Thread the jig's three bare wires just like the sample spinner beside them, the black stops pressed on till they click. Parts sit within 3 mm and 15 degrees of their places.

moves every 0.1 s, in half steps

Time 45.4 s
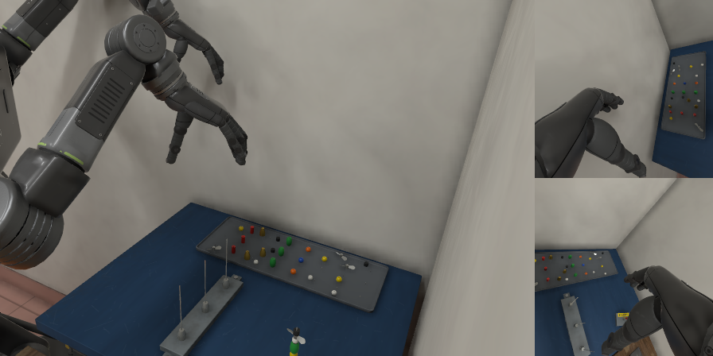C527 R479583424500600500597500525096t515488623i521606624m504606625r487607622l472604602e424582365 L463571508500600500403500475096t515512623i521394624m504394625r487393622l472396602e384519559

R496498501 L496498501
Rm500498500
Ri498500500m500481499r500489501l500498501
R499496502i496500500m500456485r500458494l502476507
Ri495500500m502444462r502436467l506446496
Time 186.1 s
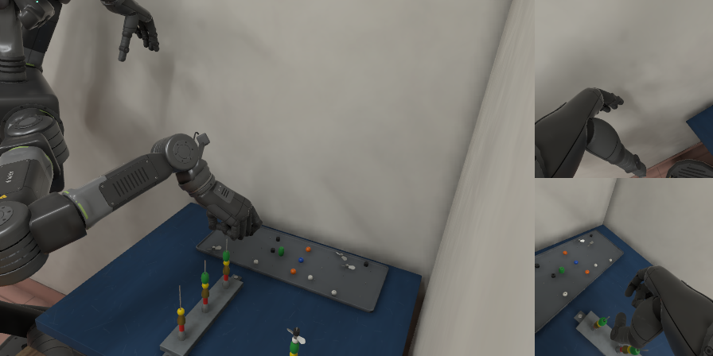C527 R493634440503598517598500480016t517525606i517569607m507544574r490541565l478539560e411601381 L428559521495599509455506411096t515512623i521394624m504394625r487393622l472396602e368524555

R563534586499476498500r500499501e586484529
R561554580499478498500
R557566575499480498500
R557572573500480500500
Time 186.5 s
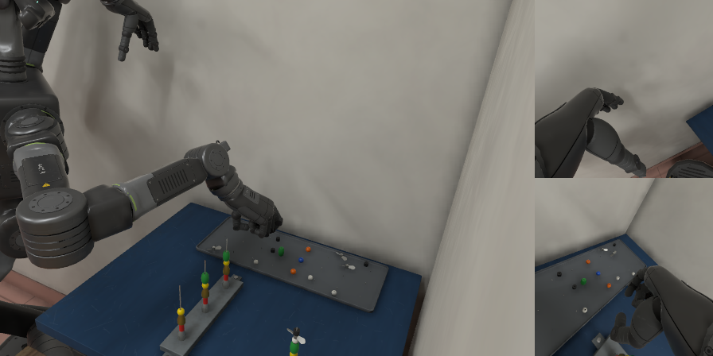C527 R505645456501599517600500495016t517525606i517569607m507544574r490540566l479539560e427598387 L427559521495599509455506411096t515512623i521394624m504394625r487393622l472396602e368524555

R557572573499480498500
R557572573501482498500
R554570572501482498500
R548566565502484499500
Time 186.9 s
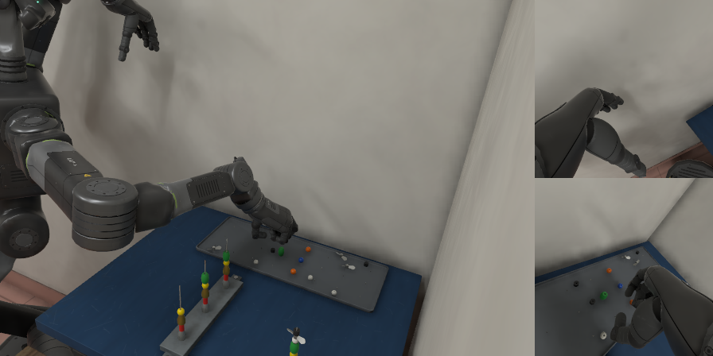C527 R516659470498599517600500508016t517525606i517569607m507544574r490540566l479539560e442597397 L428559521495599509455506411096t515512623i521394624m504394625r487393622l472396602e368524555

R540556553499486498500
R527544536499490498500
R516532520499494498500
R507518510
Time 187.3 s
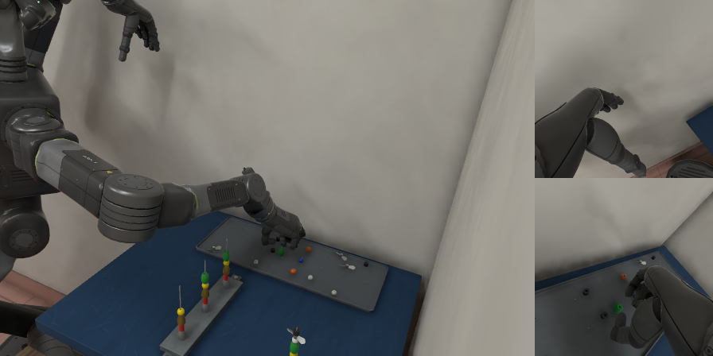C527 R521667476497599517599500514016t517525606i517569607m507544574r490540566l479539560e450599405 L428559521495599509455506411096t515512623i521394624m504394625r487393622l472396602e368524555

R501506504
hold
hold
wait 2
R496496501
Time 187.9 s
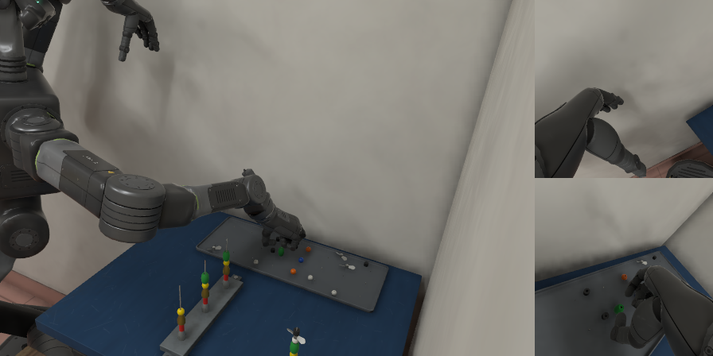C527 R521668476498599517599500514016t517525606i517569607m507544574r490540566l479539560e450599406 L428559521495599509455506411096t515512623i521394624m504394625r487393622l472396602e368524555

hold
hold
hold
R501504498t500502500i500498500
R501510498500498500500r500500499l500500499
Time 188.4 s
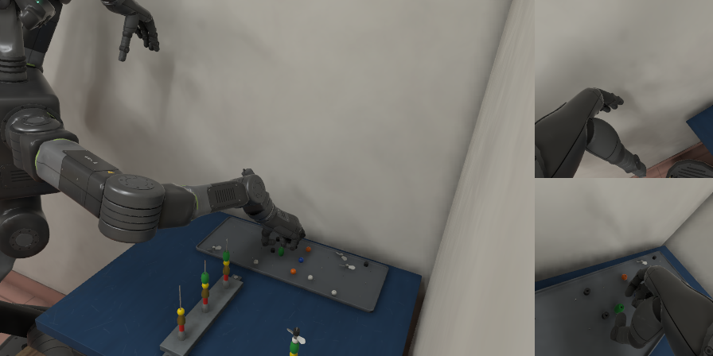C527 R521668476498599517599500514016t517525606i517569607m507544574r490540566l479539560e450599405 L428559521495599509455506411096t515512623i521394624m504394625r487393622l472396602e368524555

R502522499r500501500l501500500
R501528502t500502500i500499500
R498528501t500501500r500500501
R498520501t500500501
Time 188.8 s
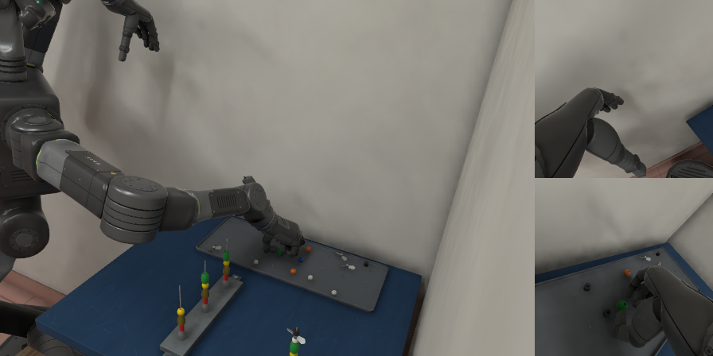C527 R522672476497599517599500515013t517527606i517567607m507544574r490541566l479539560e451600406 L428559521495599509455506411096t515512623i521394624m504394625r487393622l472396602e368524555

Rt500499500
hold
hold
Rt500503500i500498500
Rt500505500i500495500
